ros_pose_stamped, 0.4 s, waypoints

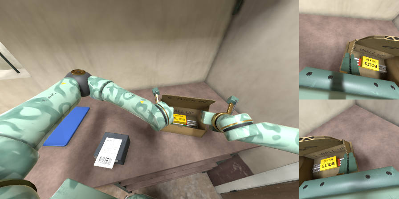R 513 -166 987, 74 5 -67, 4 -100 -4, 2. L 492 63 986, 73 8 -68, 14 -99 3, 2. Base. Head 15 43. Camera 146 22 1378, 70 20 -68, 27 -96 0
right_pose: {position: {x: 0.5127, y: -0.1660, z: 0.9873}, orientation: {x: -0.913, y: -0.010, z: -0.407, w: 0.024}}
right_gripper: {position: 0.0020}
left_pose: {position: {x: 0.4916, y: 0.0627, z: 0.9863}, orientation: {x: -0.913, y: -0.069, z: -0.402, w: 0.013}}
left_gripper: {position: 0.0021}
base: {forward: 0.0000, left: 0.0000, turn_left: 0.000}
head: {pan: 0.270, tilt: 0.751}

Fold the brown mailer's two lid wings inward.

right_pose: {position: {x: 0.5127, y: -0.1673, z: 0.9852}, orientation: {x: -0.916, y: -0.010, z: -0.399, w: 0.022}}
right_gripper: {position: 0.0000}
left_pose: {position: {x: 0.4911, y: 0.0632, z: 0.9831}, orientation: {x: -0.918, y: -0.072, z: -0.389, w: 0.016}}
left_gripper: {position: 0.0241}
base: {forward: 0.0000, left: -0.0001, turn_left: 0.000}
